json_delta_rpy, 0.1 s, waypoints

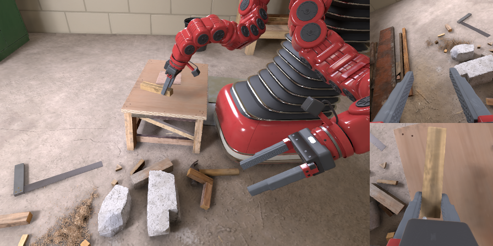R 545 49 334, 31 -18 -93, -51 -86 -1, 31. L 389 619 476, 82 0 -58, -13 -97 -18, 62. Camera 559 871 823, -10 -77 -63, -99 9 5

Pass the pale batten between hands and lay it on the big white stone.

{"right": {"position": {"x": 34.9, "y": 1.4, "z": 9.2}, "rotation": {"roll": 2.7, "pitch": 0.8, "yaw": 21.3}, "grip": 0.27}, "left": {"position": {"x": 4.4, "y": -94.2, "z": 5.8}, "rotation": {"roll": -1.8, "pitch": 7.6, "yaw": -13.6}}}
